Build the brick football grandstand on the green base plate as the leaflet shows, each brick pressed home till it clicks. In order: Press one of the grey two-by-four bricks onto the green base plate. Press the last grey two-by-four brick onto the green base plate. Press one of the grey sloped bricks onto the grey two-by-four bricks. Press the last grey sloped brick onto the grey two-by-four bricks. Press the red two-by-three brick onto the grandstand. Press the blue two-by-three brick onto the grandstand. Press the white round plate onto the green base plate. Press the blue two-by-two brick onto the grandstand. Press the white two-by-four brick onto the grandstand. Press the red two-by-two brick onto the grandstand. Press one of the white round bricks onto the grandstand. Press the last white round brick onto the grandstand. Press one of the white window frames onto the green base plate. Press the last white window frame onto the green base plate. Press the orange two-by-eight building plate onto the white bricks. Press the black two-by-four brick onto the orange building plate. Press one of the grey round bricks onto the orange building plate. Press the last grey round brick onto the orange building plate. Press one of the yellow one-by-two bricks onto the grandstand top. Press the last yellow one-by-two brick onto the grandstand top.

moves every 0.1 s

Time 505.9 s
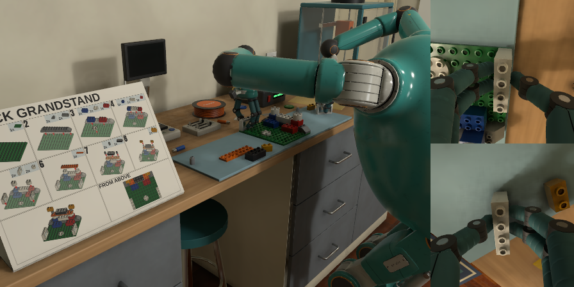C522 R610618636500600500477500597011t500486646i512514647m488513647e680533642 L529618585506600494428508569020t500519645i512482646m488482646e512555516

Rt500505500i500495500m500494500
Rt500505500i500495500m500494500 Lt500501501
Rt500505500i500494500m500495500 Li500499500m500499500
Rt500505500i500494500m500498500
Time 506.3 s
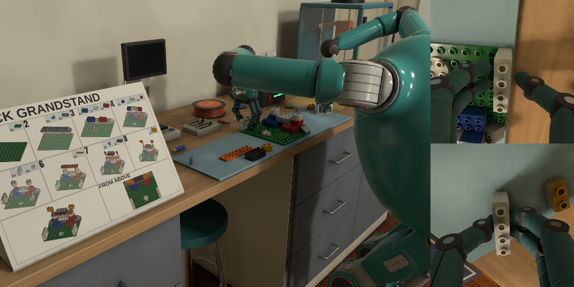C522 R610617635500600500477500597000t500491646i512508647m488507648e680533642 L529618585506600494428508569028t500523646i512478647m488478647e512555516

Rt500503498i500498499m500496498
Rt500508496i500495497m500492496
Rt500512493i500492495m500488494
Ri500491495
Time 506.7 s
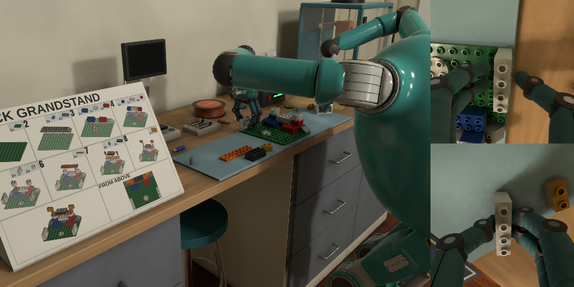C522 R610617636500600500477500597000t500492645i512507646m488506647e680533642 L529618585506600494428509569028t500523646i512478647m488478647e512555516

Rt500512494i500491496
R500498500 L500498500
R498490497 L500489500e500491500
R495481493500499500500 L499478498500501500500
